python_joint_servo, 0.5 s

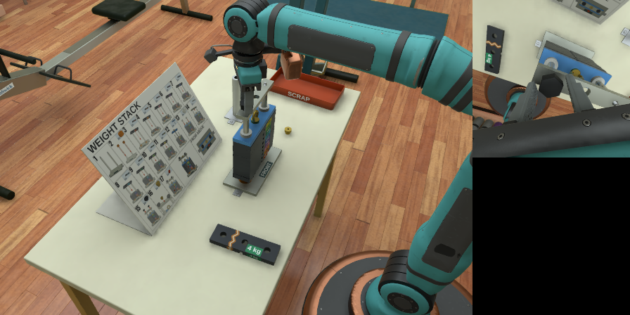R joints -39 -7 98 0 89 139, 473 329 297, 0 0 -100, 98 -18 0, 44. Base. Camera -282 630 914, 67 -24 -71, -34 -94 0
arm.servo_j([-0.673, -0.116, 1.702, 0.000, 1.553, 2.429])
arm.gripper.move(0.044)
base.move(0.000, 0.000, 0.000)

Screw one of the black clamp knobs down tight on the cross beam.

arm.servo_j([-0.673, -0.116, 1.702, -0.002, 1.554, 1.188])
